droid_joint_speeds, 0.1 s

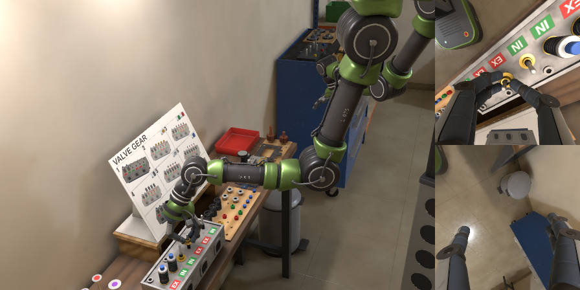R joints 20 21 71 -13 -113 -19, 559 -413 960, 27 -10 -96, 96 -1 27, 126, tips 0 -75 146, 12 74 147, -12 74 147. L joints 43 9 89 -15 -65 -152, 427 565 966, -2 -8 -100, 37 92 -9, 10, tips 0 12 143, 12 -16 147, -12 -15 147. Torso joints 813. Base. Camera -413 1164 1867, 64 -58 -50, -70 -71 -8

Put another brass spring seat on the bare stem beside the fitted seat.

[0.00, 0.00, 0.00, 0.00, 0.00, 0.00, 0.00, 0.000, 0.000, 0.000, 0.000, 0.000, 0.000, 0.000, 0.000, 0.000, -0.02, -0.01, -0.10, -0.02, 0.10, 0.05, 1.00, 0.000, 0.000, 0.000, 0.000, 0.000, 0.000, 0.000, 0.000, 0.000, 0.000, 0.000, 0.000, 0.00]
